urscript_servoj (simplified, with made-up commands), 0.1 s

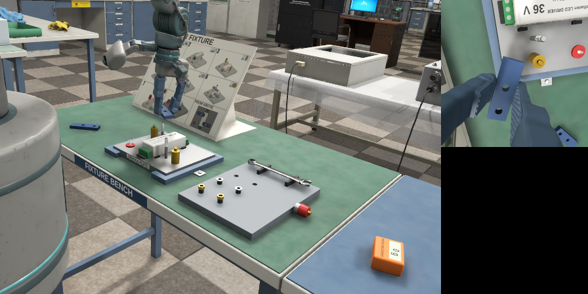R joints -22 55 88 7 41 -54, 579 243 87, -10 5 -99, -94 33 11, 25. Torso joints 289. Base. Camera -78 -648 450, 66 64 -39, 72 -69 7
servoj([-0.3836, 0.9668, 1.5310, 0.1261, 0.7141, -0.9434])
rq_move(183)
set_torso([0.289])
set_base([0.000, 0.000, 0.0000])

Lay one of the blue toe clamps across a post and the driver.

servoj([-0.3646, 0.9187, 1.5991, 0.0739, 0.7254, -1.2119])
rq_move(211)
set_base([0.000, 0.000, -0.0001])
